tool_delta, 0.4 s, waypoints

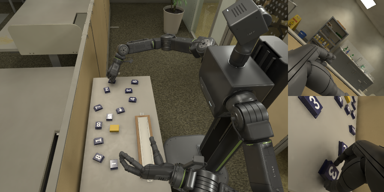R -169 813 896, -36 93 5, -14 0 -99, 20, tips 12 17 104, 12 62 105, 5 37 62, -8 34 55, -18 32 50. L 3 490 259, -54 -3 84, 84 5 54, 81, tips 13 10 103, 18 -89 104, 3 -89 105, -11 -90 102, -24 -88 86. Base. Camera 829, 3 73 68, 100 -4 0

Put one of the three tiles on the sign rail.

R500500504500499500482t501504499i501494499m500500497r500500498l500500498 L500500500500500500500 B500500500
